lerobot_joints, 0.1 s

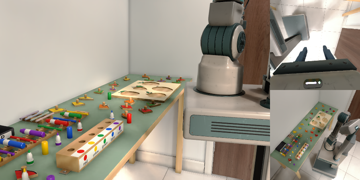R joints 119 7 16 122 -3 51 -101, -35 -368 284, 0 0 -100, -1 -100 0, 56. Torso joints 535. Base. Camera 174 872 369, 18 -95 -24, -98 -19 1
{"j1.pos": 119.4, "j2.pos": 7.2, "j3.pos": 16.2, "j4.pos": 121.9, "j5.pos": -2.7, "j6.pos": 51.1, "j7.pos": -100.9, "grip.pos": 51, "t1.pos": 534.6, "forward.pos": 0.0, "left.pos": 0.0, "turn_left.pos": 0.0}

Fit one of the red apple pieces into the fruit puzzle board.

{"j1.pos": 112.1, "j2.pos": 4.5, "j3.pos": 19.3, "j4.pos": 128.0, "j5.pos": -2.2, "j6.pos": 47.7, "j7.pos": -90.2, "grip.pos": 31, "t1.pos": 534.6, "forward.pos": 0.0, "left.pos": 0.0, "turn_left.pos": 0.0}
